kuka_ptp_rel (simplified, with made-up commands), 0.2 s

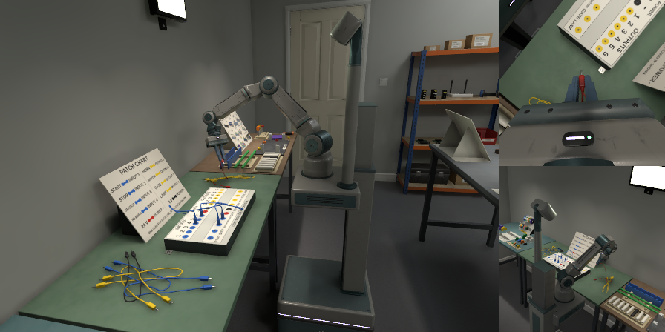R joints 27 42 38 88 0 76 53, 547 60 176, -35 37 -86, 72 69 1, 11. Torso joints 521. Base. Camera 36 1477 639, 24 -92 -32, -97 -23 -5

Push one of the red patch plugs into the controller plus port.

PTP_REL {A1 -0.94, A2 -9.40, A3 1.47, A4 2.11, A5 -5.34, A6 0.26, A7 -2.46}
GRIP(0.0)
